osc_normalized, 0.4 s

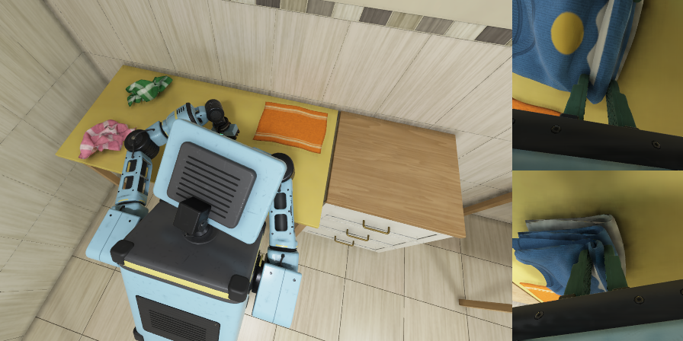R 458 70 884, 26 -32 -91, 5 95 -31, 17. L 565 70 883, -15 -32 -94, -3 95 -32, 24. Base. Camera 66 -186 1787, 41 12 -90, 27 -96 -1

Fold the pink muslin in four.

[-0.004, 0.097, 0.095, 0.228, -0.008, 0.037, 0.24, 0.000, 0.093, 0.091, 0.235, -0.013, -0.024, 0.22, 0.000, 0.000, 0.000]
